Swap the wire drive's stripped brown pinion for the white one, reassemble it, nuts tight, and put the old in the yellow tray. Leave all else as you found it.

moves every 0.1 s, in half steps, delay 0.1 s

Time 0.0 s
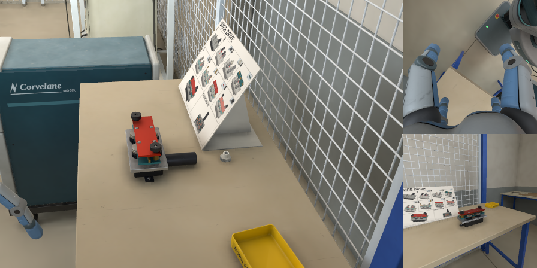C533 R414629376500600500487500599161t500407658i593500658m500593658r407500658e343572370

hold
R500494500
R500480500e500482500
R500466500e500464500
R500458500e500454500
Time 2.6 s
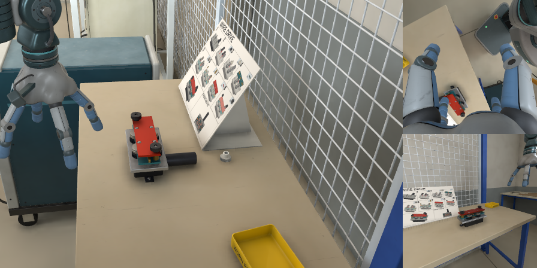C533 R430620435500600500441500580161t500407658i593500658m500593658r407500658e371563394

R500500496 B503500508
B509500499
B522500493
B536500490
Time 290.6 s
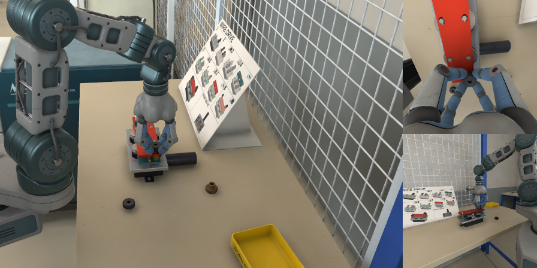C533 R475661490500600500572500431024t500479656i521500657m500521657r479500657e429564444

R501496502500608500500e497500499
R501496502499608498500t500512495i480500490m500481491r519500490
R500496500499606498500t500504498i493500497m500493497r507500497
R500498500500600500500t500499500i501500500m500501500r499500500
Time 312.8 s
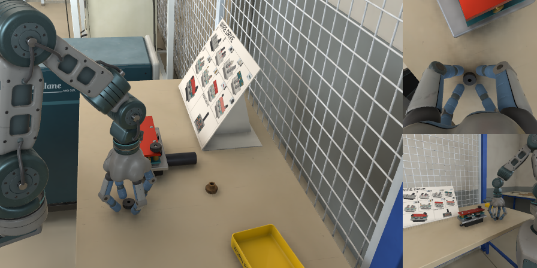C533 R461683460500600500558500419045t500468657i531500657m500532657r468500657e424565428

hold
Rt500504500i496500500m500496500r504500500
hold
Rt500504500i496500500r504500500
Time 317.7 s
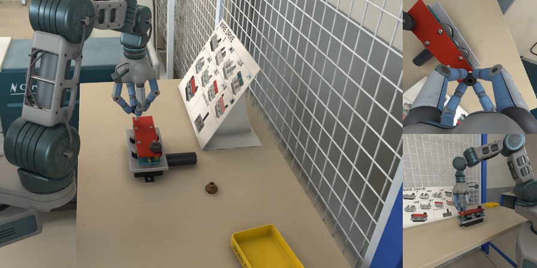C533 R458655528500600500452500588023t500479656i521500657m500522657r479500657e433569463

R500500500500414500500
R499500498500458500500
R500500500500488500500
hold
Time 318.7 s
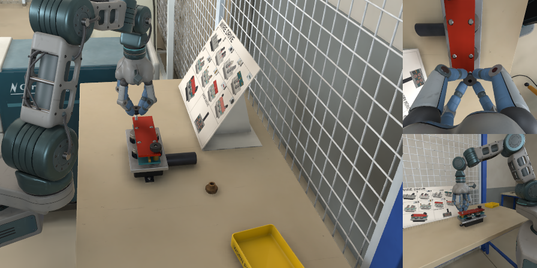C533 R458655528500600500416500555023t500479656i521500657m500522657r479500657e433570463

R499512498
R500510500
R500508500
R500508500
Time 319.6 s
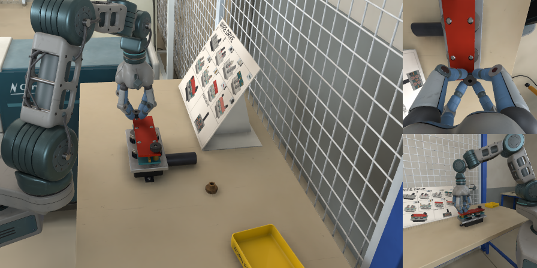C533 R458658527500600500416500555023t500479656i521500657m500522657r479500657e433570464

R500506500t500515493
R500504500500506500500
R500502500500542500500
R500502500500582500500
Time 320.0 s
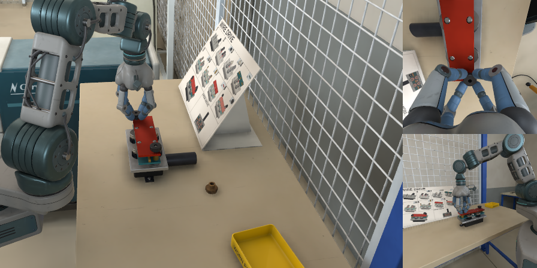C533 R458659527500600500419500559023t500480656i521500657m500521656r479500657e433570464

R500502500500602500500
R500502500500604500500
R503502501500604500500
R503502501500604500500
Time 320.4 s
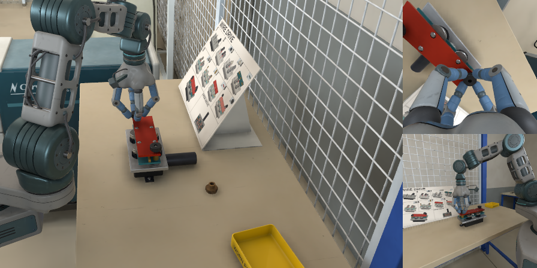C533 R458659527500600500478500598023t500479656i521500657m500521656r479500656e433570464

R503502501500606500500e502506499
R502502499500606500500
R502502499500606500500
R503502501500606500500
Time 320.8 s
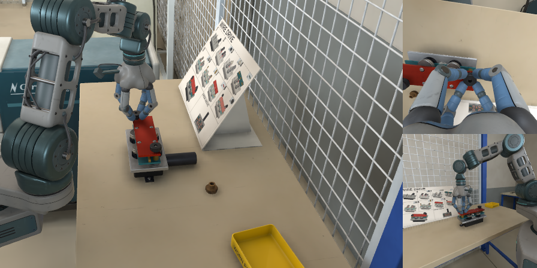C533 R458659527500600500543500590023t500479656i521500657m500521656r479500656e433570464

R503502501500606500500
R503502501500604500500
R502500499500604500500
R502500499502606499500
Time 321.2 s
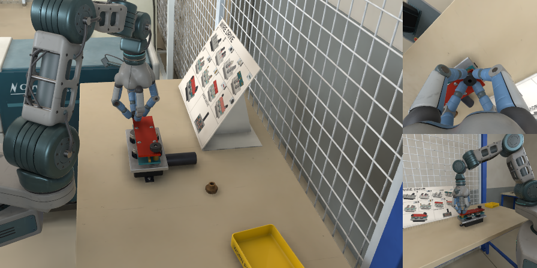C533 R458659528500600499597500526023t500479657i521500657m500521656r479500656e433570465

R502502499502606499500
R502500499500606500500
R502500499500604500500e501504497
R502500499500604500500
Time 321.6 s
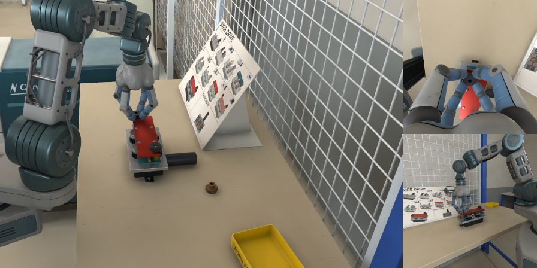C533 R458659528500600500587500451023t500479657i521500657m500521656r479500656e433569465

R502500499500606500500
R502502499500606500500t500511495i481499490m500482491r519499490
R502500499500606500500t500504498i493500497m500494497r507500497
R502500499500598500500t500499500i501500500m500501500r499500500
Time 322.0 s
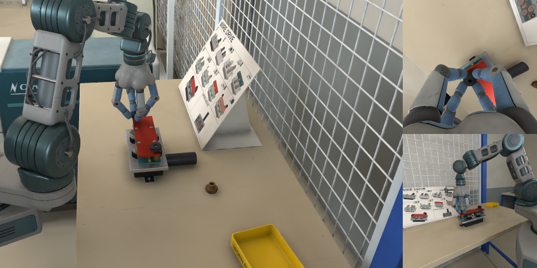C533 R458659528500600500529500404023t500479657i521500657m500521656r479500657e433569465

R502504499500562500500t500497500i503500500m500503500r497500500
R502508499500516500500t500495500i505500500m500505500r496500500
R500506500500460500500t500491500i509500500m500509500r492500500
R500502500500414500500t500492500m500507500r491500500
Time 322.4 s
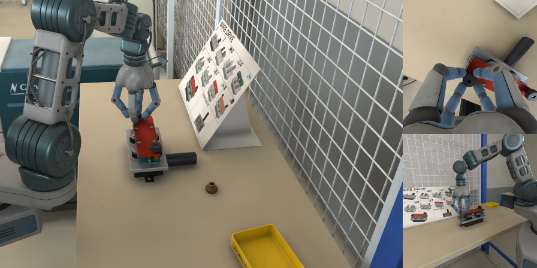C533 R458660527500600500498500400032t500475657i525500657m500525656r475500657e433569465

R498500501500392500500m500504501r495500501
R500500500500390500500t500499501
R500500500500390500500m500501501e501506497
R500500500500390500500
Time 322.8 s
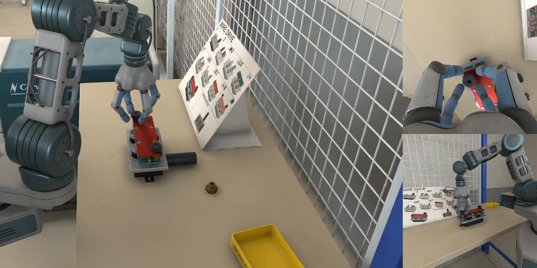C533 R458660528500600500567500426044t500468657i531500657m500531657r468500658e433569465

R500498500500390500500i500500501
R500500500500390500500
R500500500500390500500
R500500500500390500500
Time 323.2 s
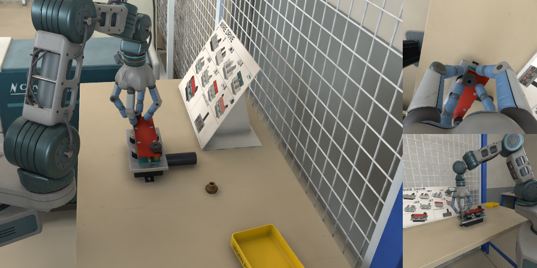C533 R458660527500600500600500497044t500469658i532500658m500531658r468500658e433570465

R500500500500390500500
R500500500500390500500
R500500500500392500500
R500500500500392500500e501508497
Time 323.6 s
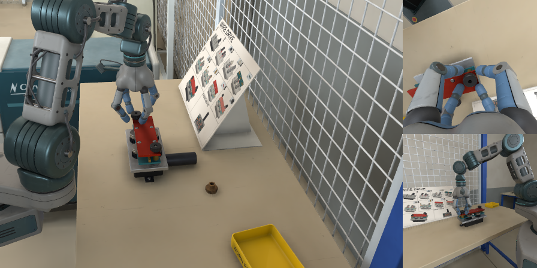C533 R458660527500600500572500570044t500469658i532500658m500531658r468500658e433569465

R500500500500390500500
R499500498500390500500
R500500500500390500500
R501500502500390500500
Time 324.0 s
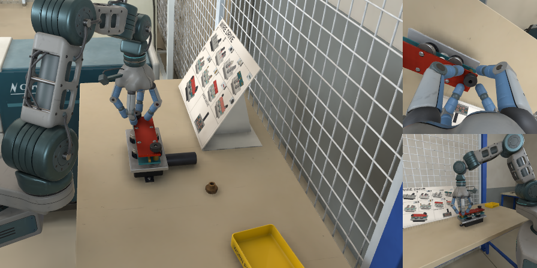C533 R458660527500600500500500600044t500469658i532500658m500531658r468500658e433570464

R500498500500390500500
R500500500499390498500t500506500i494500500m500495500r506500500
R500500500499390498500
R500500500500390500500t500506500i494500500m500495500r506500500
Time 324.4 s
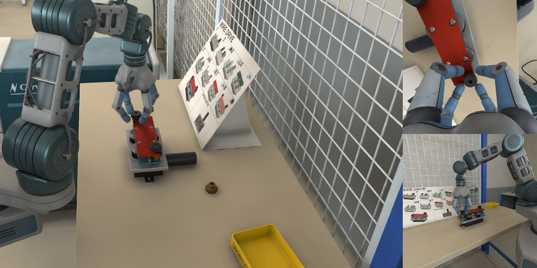C533 R458660527500600500435500576042t500470658i531500658m500531658r469500658e433570464

R500500500500390500500t500506500i494500500m500495500r506500500
R500500500500398500500t500506500i494500500m500495500r506500500
R498500501500436500500t500506500i494500500m500495500r506500500
R500500500500476500500t500501500i498500500m500497500r502500500
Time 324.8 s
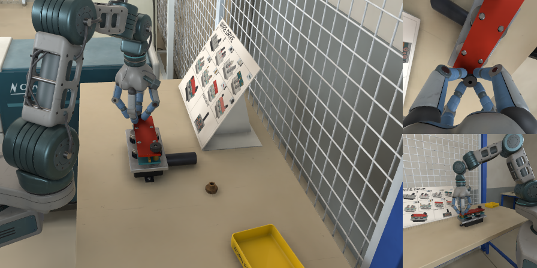C533 R458660528500600500400500508028t500478658i523500658m500525658r477500658e433570465

Rt500507496i489500494m500490495r511500494
Rt500514492i479500488m500480489r521500488
Rt500519489i472500483m500473484r528500483
R500498500500524500500m500474485
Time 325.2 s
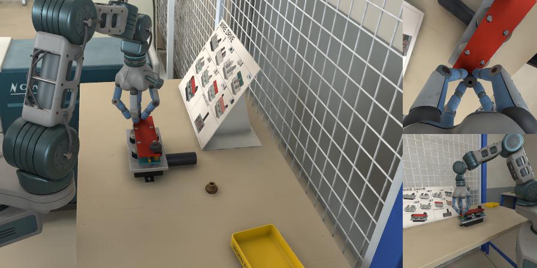C533 R458660528500600500400500498023t500480657i521500657m500522657r479500657e433570465

R500498500500566500500t500517491i474500485e501504497
R500498500500598500500
R500498500502608499500r526500485
R498498501500610500500
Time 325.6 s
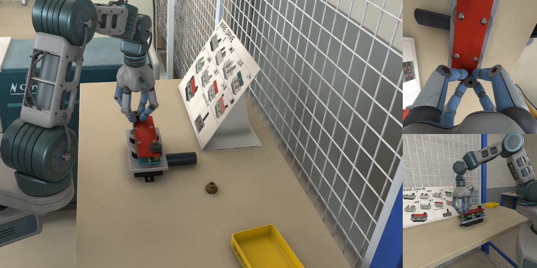C533 R458661527500600500411500547023t500481657i521500657m500522657r479500657e433571464

R498498501500610500500
R501498502500610500500
R501498502500610500500e501502502
R501498502500610500500
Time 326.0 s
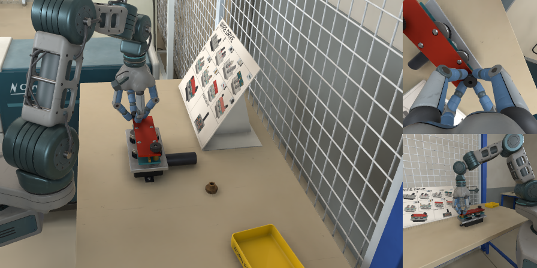C533 R458661527500600500472500596023t500480657i521500657m500522657r479500657e433570464

R501498502500610500500
R501498502500612500500
R501496502500612500500
R503496501500610500500e502502499
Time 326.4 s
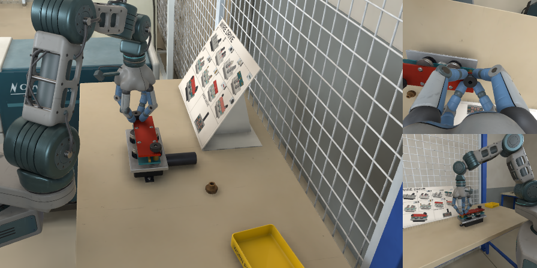C533 R457661527500600500550500587023t500480657i521500657m500522657r479500657e433570465

R503498501502610499500
R503496501502610499500
R503496501500610500500
R503496501500610500500
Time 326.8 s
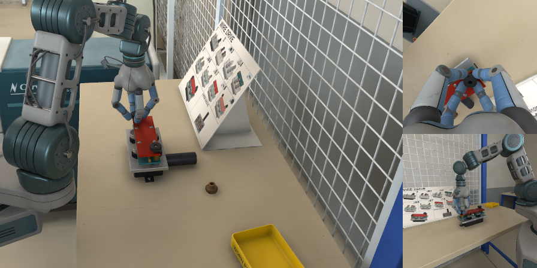C533 R457661528500600500597500525023t500480657i521500657m500522657r479500657e433570465

R504496500500612500500
R504496500500612500500e502502499
R503496498502610499500
R503496498502610499500
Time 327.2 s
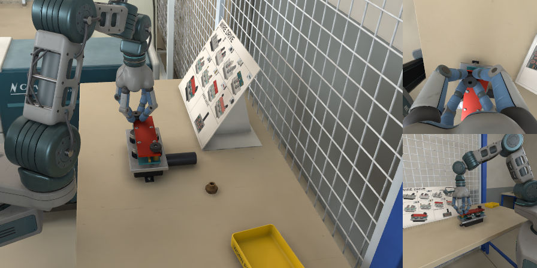C533 R457661528500600500585500448023t500480657i521500657m500522657r479500657e433569465

R503496498500612500500
R503496498500612500500t500509496i486500493m500487494r514500493
R503496498500610500500t500499500i501500500m500499500r501500500
R501496497500586500500t500498500i502500500m500502500r498500500e501504497
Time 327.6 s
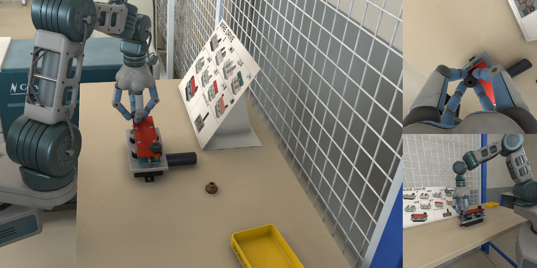C533 R458661528500600500522500402024t500480657i521500657m500522657r479500657e433569465

R501498497500544500500t500496500i504500500m500504500r496500500
R501498497500488500500t500491499i509500499m500509499r491500499
R500500500500434500500t500490500i509500500m500508500r491500499
R501500502500402500500i506500500m500505500r494500500
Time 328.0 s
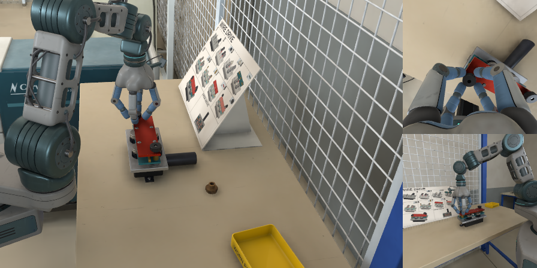C533 R458660527500600500505500400037t500473657i527500657m500528657r472500657e433569465

R500500500500390500500t500498500
R500500500500390500500
R500500500500390500500t500501500
R500500500500390500500
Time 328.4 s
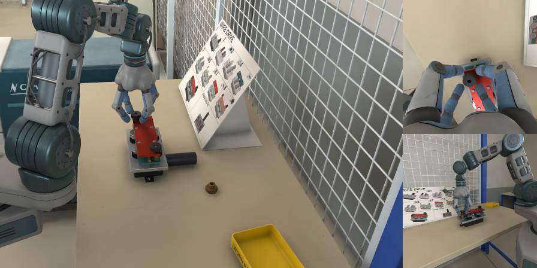C533 R458660528500600500574500433044t500468657i531500657m500531657r468500658e433569465

R500500500500390500500
R500500500500390500500
R500500500500390500500
R500500500500390500500
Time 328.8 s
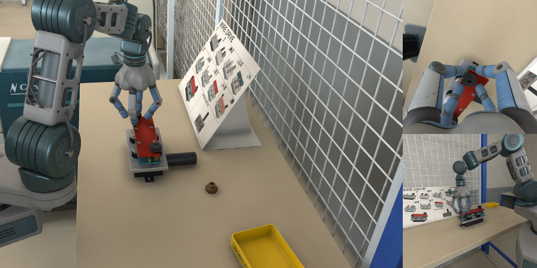C533 R458660528500600500600500507044t500468657i531500657m500531657r468500658e433569465

R500500500500390500500
R500500500500390500500e502506499
R500500500500390500500
R500498500500390500500
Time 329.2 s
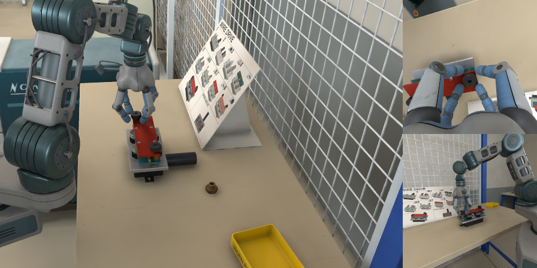C533 R458660528500600500572500570044t500468657i531500657m500531657r468500658e433570465

R500500500500390500500
R500500500500392500500
R499500498500392500500
R500500500500390500500
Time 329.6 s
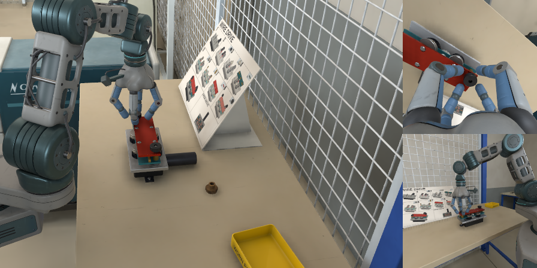C533 R458660527500600500490500600044t500468657i531500657m500531657r468500658e433570465

R500500500500390500500
R500500500500390500500t500504500i495500500m500496500r505500500
R500500500499390498500e497506495
R500500500499390498500t500505500m500496500r505500500
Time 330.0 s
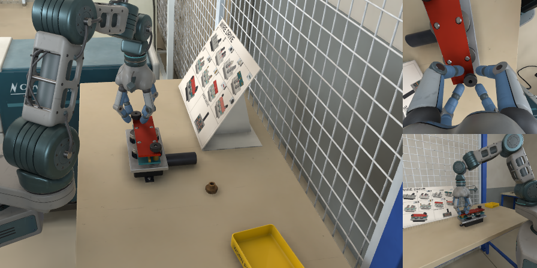C533 R458660528499600500421500562041t500470657i529500657m500530657r470500658e433570465

R499498498500390500500t500505500i495500500m500496500r505500500
R500500500500414500500t500504500i495500500m500496500r505500500
R501500502502458499500t500505500i495500500m500496500r505500500
Rt500505500i495500500m500496500r505500500
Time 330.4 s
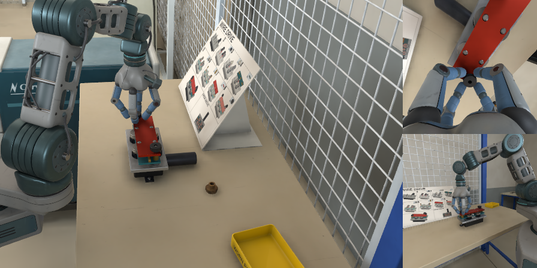C533 R458660527500600500400500499030t500476657i524500657m500525657r476500658e433571464

R500500500500500500500t500505500i499500500m500496500r505500500
Rt500501500i498500499m500499500r502500499
R500500500500508500500t500506496i488500494m500489495r512500494
R499500498500544500500t500512493i478500489m500480490r521500489
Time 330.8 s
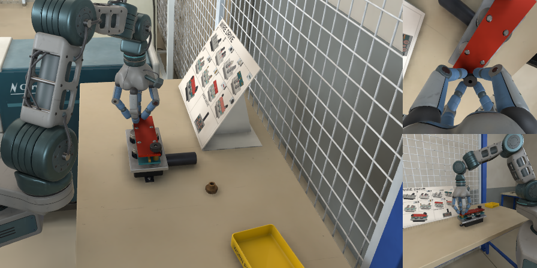C533 R458660528500600500400500498026t500479658i523500658m500524658r478500658e433571464

R500500500500584500500i480500490m500481490r520500490
R500500500500606500500t500512494i480500489m500481490r520500489
R500498500500610500500t500513494i478500488m500479489r523500488
R500498500500610500500t500515493i475500486m500476487r525500486
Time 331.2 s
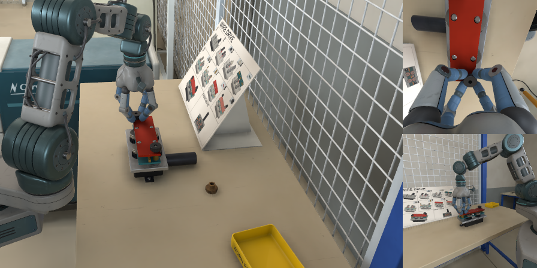C533 R458660527500600500417500555023t500480656i521500657m500522657r479500657e433570464

R500498500500610500500t500516492i474500485m500475486r526500485e500504496
R500498500500610500500
R501498502500610500500
R501498502500610500500
